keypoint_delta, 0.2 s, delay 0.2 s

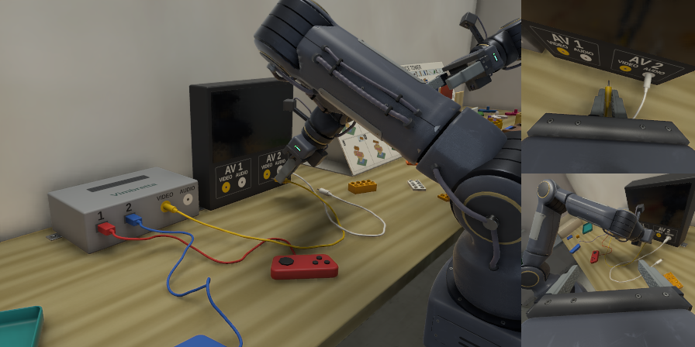R 349 95 893, -85 42 -32, -20 30 93, 110. L 54 305 971, -50 81 31, 52 0 85, 12. Camera 365, 0 29 96, 100 -1 0

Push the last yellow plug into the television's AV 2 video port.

R500500500500500500500500500 L491502517513500510519500534
